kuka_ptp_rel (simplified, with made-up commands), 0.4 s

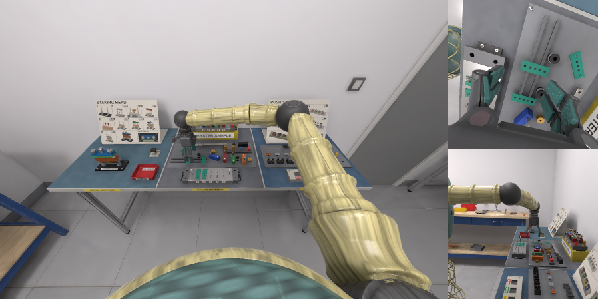R joints 94 18 76 86 -85 -78 -13, 791 75 79, 0 0 -100, 99 -16 0, 82. Torso joints 689. Head -10 42. Camera 132 -14 686, 73 -13 -67, -17 -99 0

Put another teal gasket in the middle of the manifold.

PTP_REL {A1 -2.44, A2 -2.76, A3 -0.64, A4 -5.19, A5 -0.99, A6 1.36, A7 -2.08}
SET_torso({t1 1.0})
